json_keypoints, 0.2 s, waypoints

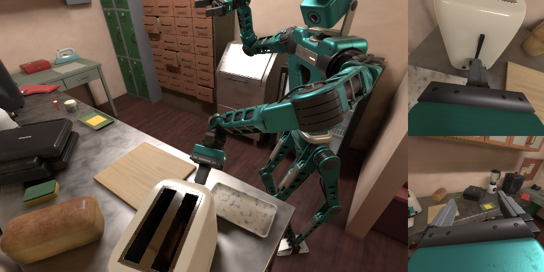R 448 -293 489, 93 36 -7, 37 -89 26, 94. L 550 371 107, 44 72 -53, 85 -52 0, 0. Camera 541 773 589, -4 -80 -59, -99 10 -6
{"right": {"points": [336.2, -336.2, 497.6, 426.7, -241.8, 474.2, 468.7, -343.4, 504.1]}, "left": {"points": [496.9, 284.2, 171.2, 558.7, 365.5, 107.5, 541.7, 376.0, 107.5]}}

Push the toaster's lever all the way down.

{"right": {"points": [335.8, -336.6, 497.7, 426.3, -242.2, 474.3, 468.3, -343.9, 504.3]}, "left": {"points": [482.8, 272.9, 165.3, 543.7, 352.7, 98.8, 526.6, 363.2, 98.8]}}
